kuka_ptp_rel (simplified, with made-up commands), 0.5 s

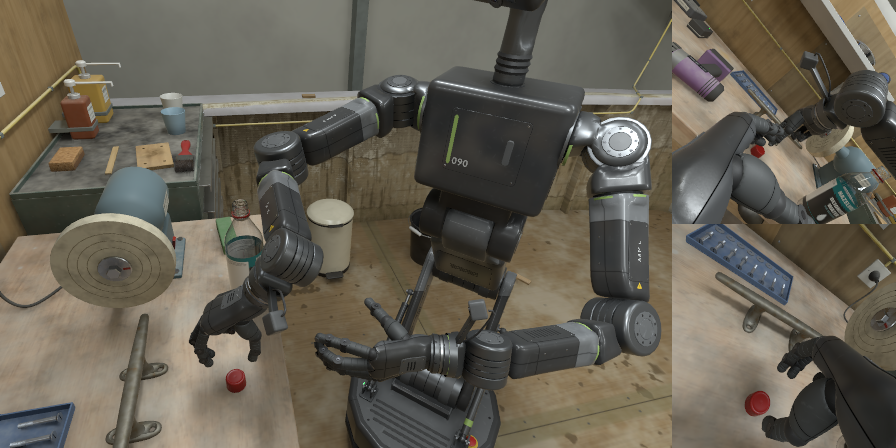R joints 77 24 -81 69 40 -94 98, 617 -220 961, 1 0 -100, 57 -82 0, 55, tips 15 12 124, 24 81 126, 6 82 125, -10 40 66, -22 39 60. L joints 34 22 -45 88 107 -27 22, 497 -69 1024, -21 -98 -3, -98 21 1, 96, tips 15 12 123, 21 -106 124, 4 -106 125, -13 -107 122, -28 -104 102. Torso joints 354. Camera 917 142 1535, -72 -41 -56, -52 85 4

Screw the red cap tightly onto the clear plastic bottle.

R: PTP_REL {A1 -0.32, A2 0.28, A3 -0.21, A4 0.55, A5 -0.29, A6 -0.17, A7 0.06}
R: GRIP(54.5)
L: PTP_REL {A1 -0.95, A2 -1.10, A3 1.04, A4 -1.00, A5 1.33, A6 -0.75, A7 -2.52}
